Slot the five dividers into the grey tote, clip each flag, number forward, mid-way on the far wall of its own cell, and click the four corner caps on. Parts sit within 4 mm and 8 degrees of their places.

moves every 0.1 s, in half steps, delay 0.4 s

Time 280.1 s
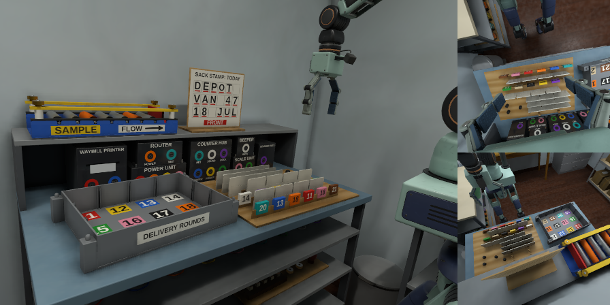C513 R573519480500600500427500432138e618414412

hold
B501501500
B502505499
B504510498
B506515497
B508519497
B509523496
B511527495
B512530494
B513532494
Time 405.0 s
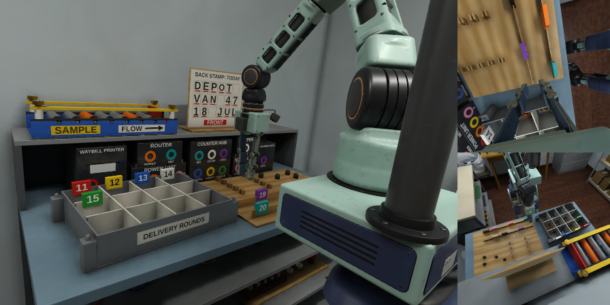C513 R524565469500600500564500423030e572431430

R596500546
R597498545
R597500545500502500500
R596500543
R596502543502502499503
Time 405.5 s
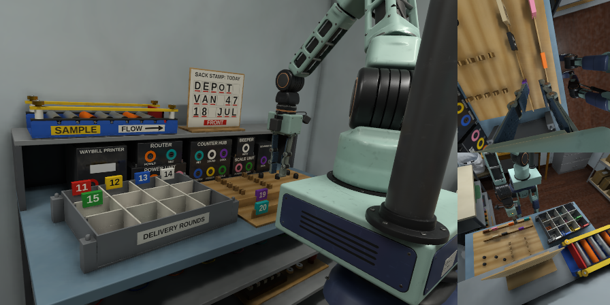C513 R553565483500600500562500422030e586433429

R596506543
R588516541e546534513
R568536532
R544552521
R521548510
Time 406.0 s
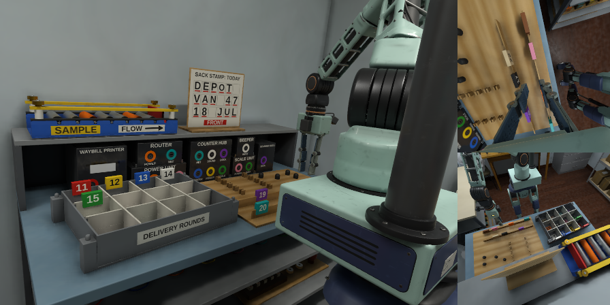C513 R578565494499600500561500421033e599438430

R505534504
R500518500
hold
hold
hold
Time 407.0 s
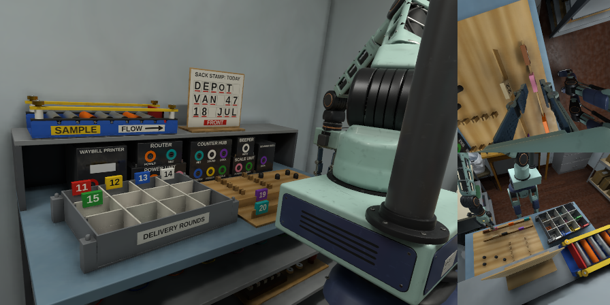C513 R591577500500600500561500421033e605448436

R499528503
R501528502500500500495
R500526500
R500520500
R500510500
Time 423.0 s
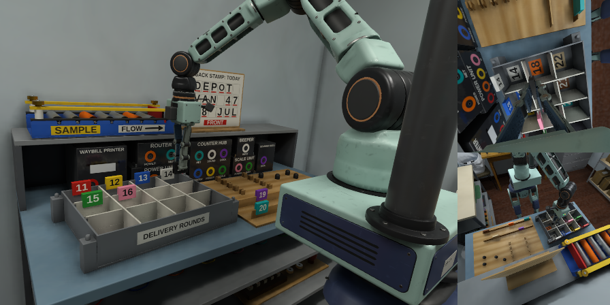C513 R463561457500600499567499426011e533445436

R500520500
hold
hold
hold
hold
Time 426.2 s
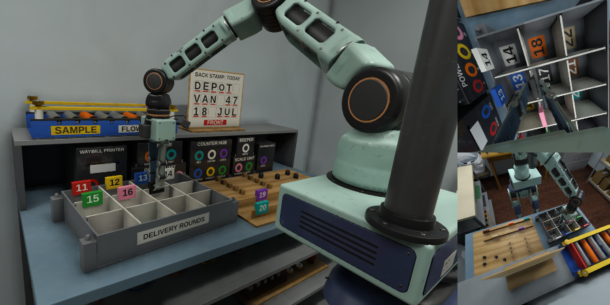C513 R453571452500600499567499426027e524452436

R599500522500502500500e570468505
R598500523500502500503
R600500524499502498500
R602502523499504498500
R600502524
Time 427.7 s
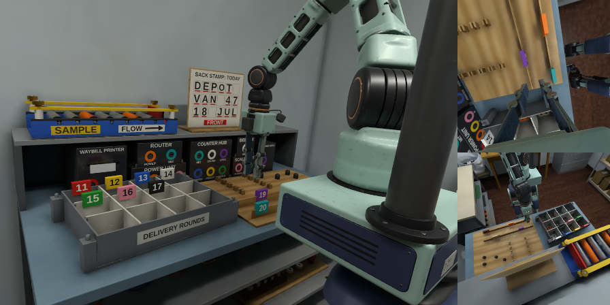C513 R529565470499600500563500422030e573430429

R591520520502502499500
R567536516
R541550512
R518546505
R506534501
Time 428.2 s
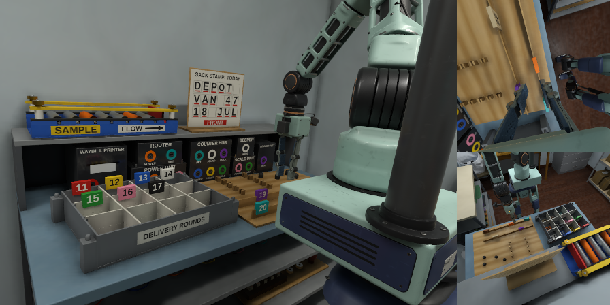C513 R556567476499600500561500421033e587431426

R502516499
R500504500
hold
hold
R500500500
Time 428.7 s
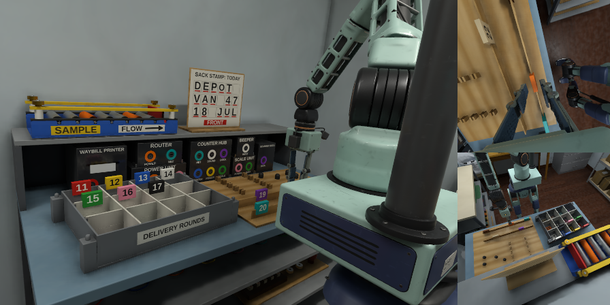C513 R562577477500600500561500421033e589436432

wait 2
R499512498
R497524499500500500496
R498528501
R501528502500502500494
R500524500500500500500
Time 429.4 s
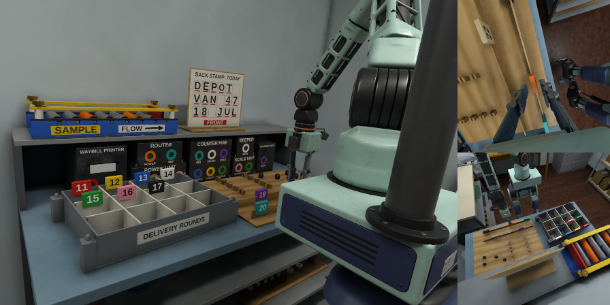C513 R561578477500600500561500421033e589436433

R500520500
R500510500
hold
R500500500
hold
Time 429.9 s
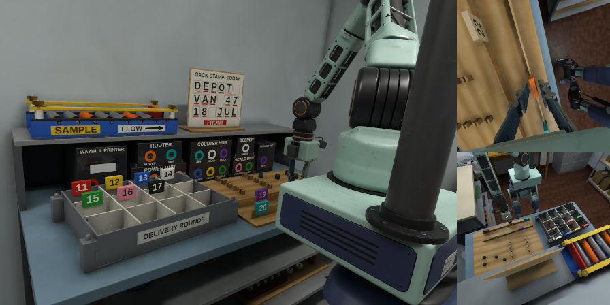C513 R561585477500600500561500421027e588441438

R500500500500500500473
hold
hold
hold
hold
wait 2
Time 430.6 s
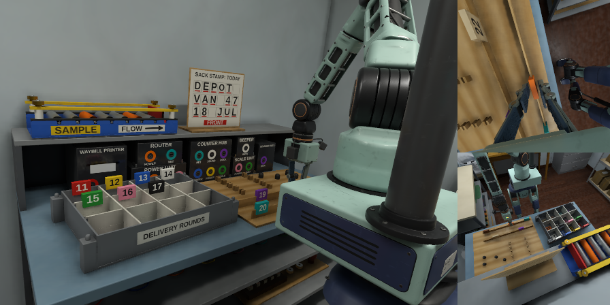C513 R561586477500600500561500421015e587441438

hold
R500482500
R500460500
R499436498
R494422499
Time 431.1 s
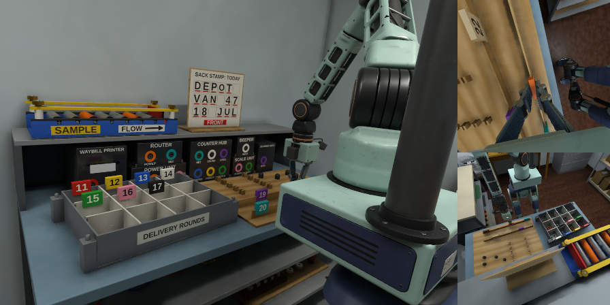C513 R561586477500600500561500421011e587441438

R475418497
R452426495
R424450492498498501500
R405480489498496501500
R396496490
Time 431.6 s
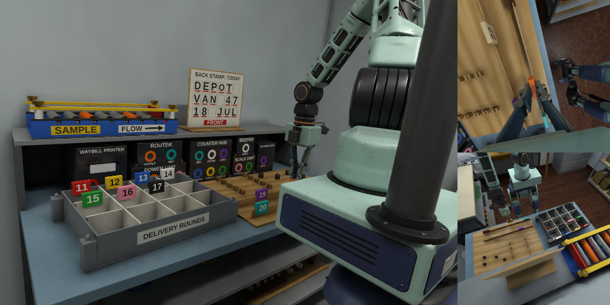C513 R559568477500600501561501421011e588431426

R394500489500498500500
R395500488500496500500
R395500488
R396500490499498503500e457518525
R395500488499498503500e455522526
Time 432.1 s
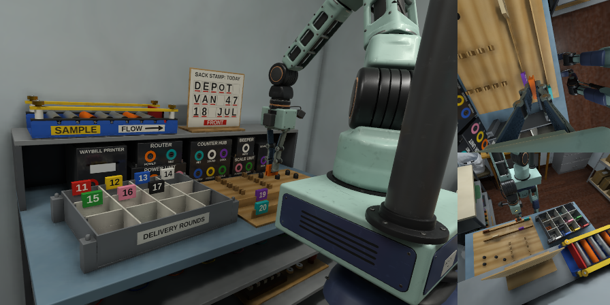C513 R534561474501600500563500422011e576429427

R398500489501496502500
R397500487
R395500488501498502500
R396500490498498501500
R396500490498496501500
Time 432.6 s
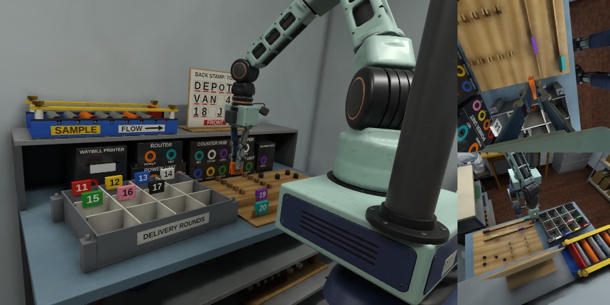C513 R502561471500600500565500424011e561434434

R401502490
R420518489501498502500
R446534494
R476538499
R493530500
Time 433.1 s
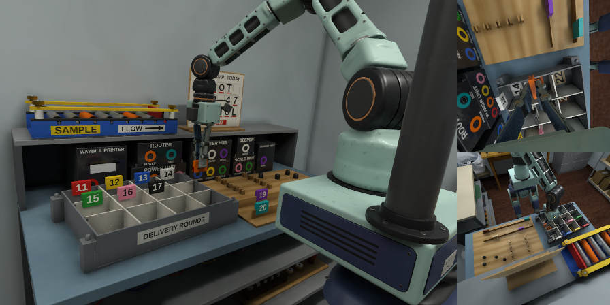C513 R477561468501600499567498426011e544443439

R500516500
hold
hold
R500500500
hold
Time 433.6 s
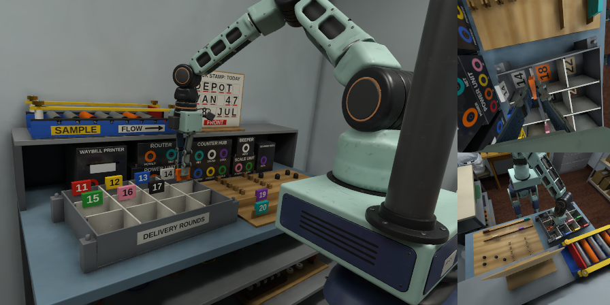C513 R469569467500600499567499426011e537449441

hold
R500504500
R499508498
R499512498
R500514500
R500516500
R500518500
R502522499
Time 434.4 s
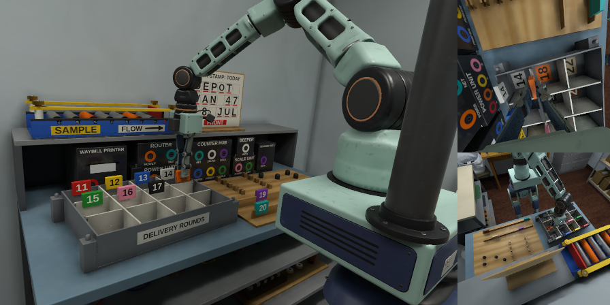C513 R469571467500600499567499426011e536450442

R500530500
R500534500
R500532500
R502528499
hold
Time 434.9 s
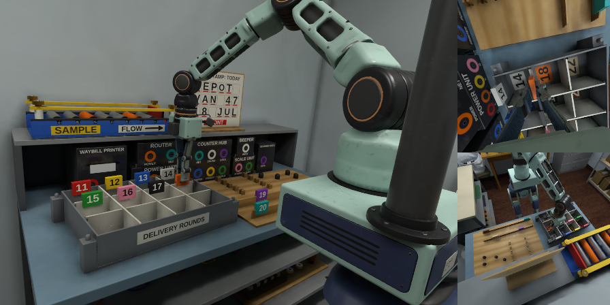C513 R469574467500600499567500426011e535452442

hold
R502514499
R500504500499500498516
R502502499
hold
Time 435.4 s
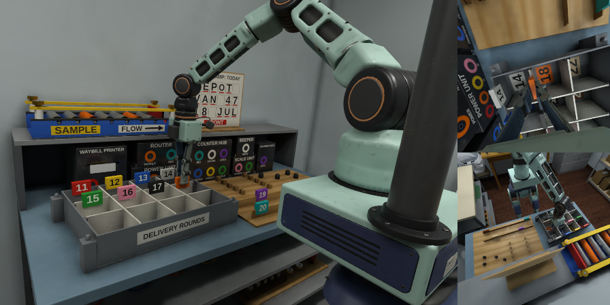C513 R469575467500600500567500426011e535452443

R500500500
hold
hold
hold
R500480500
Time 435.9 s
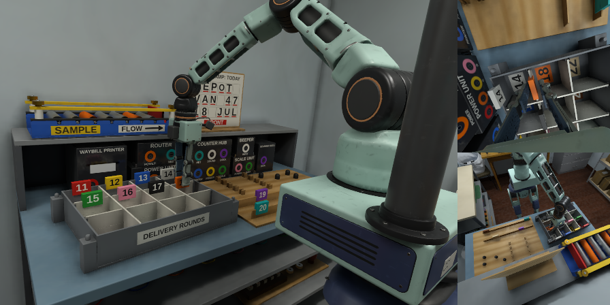C513 R469576467500600499567499426027e535452442

R503460501
R524452504
R547454510500502500500e550464492
R573472518
R593490524500504500503
R600500524
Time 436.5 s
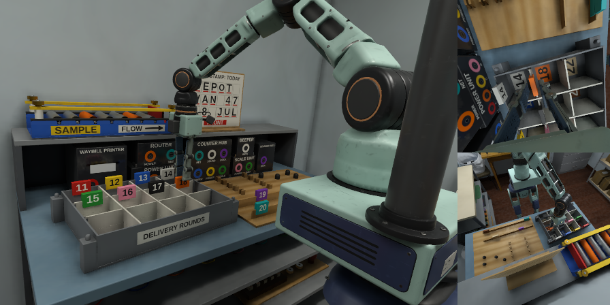C513 R471569467500600499567499426027e538447440

R602502523500504500500
R602502523500504500500
R599500522499504498500
R599500522499504498500
R599502522499504498500
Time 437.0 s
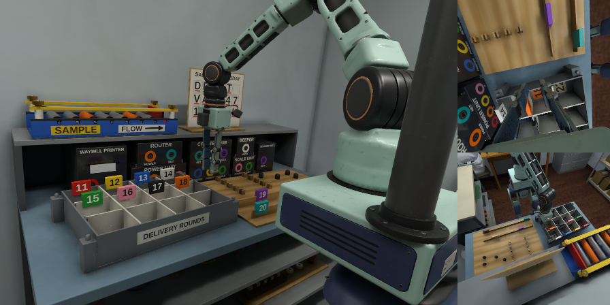C513 R499565473499600500565500424030e555439438

R598510523500504500503
R589520521500504500503
R566536515501504497500
R544550510501502497500e517524523
R520548506
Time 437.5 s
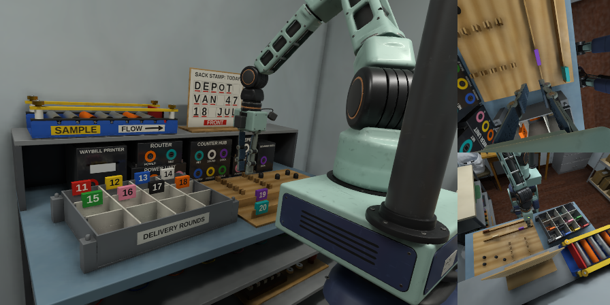C513 R523566479499600500562500421032e571435435

R508534502
R500516500
hold
hold
hold
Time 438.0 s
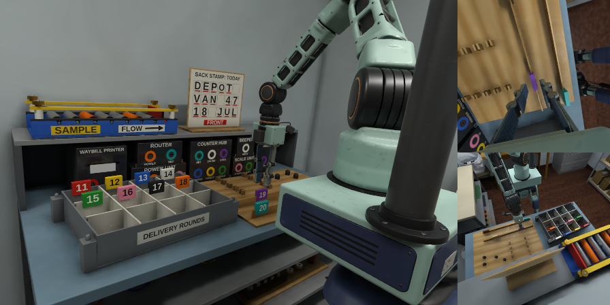C513 R534577482500600500561500421033e575440440

hold
R500512500
R500524500500500500496
R498530501
R498528501500500500496
R500524500
R501518502
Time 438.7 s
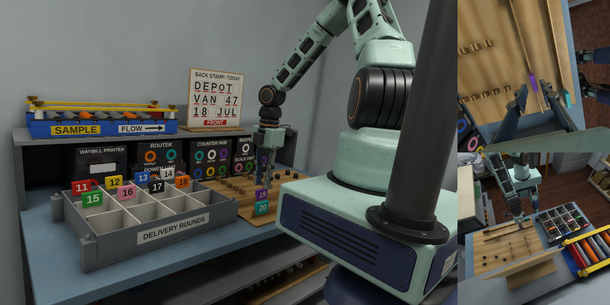C513 R534579481500600500561500421033e574442442

R500512500
hold
hold
hold
R500498500500500500473
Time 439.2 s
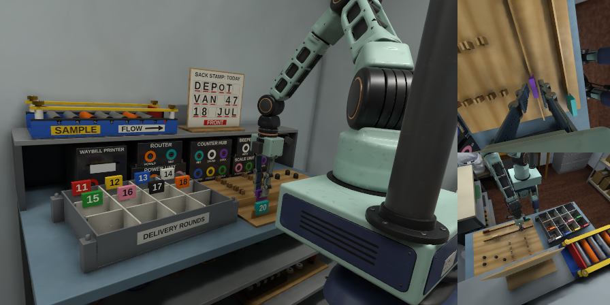C513 R534586482500600500561500421027e573445445

hold
R500500500
hold
hold
hold
hold
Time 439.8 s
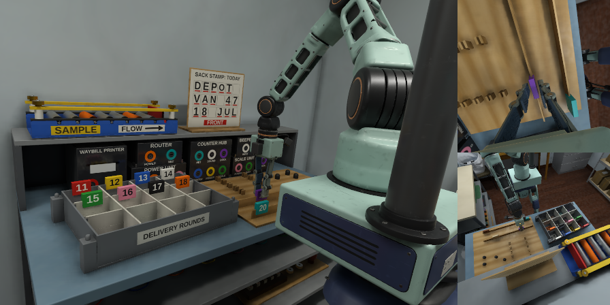C513 R534586481500600500561500421015e573445445

hold
R500482500
R500460500
R500438500
R498424497
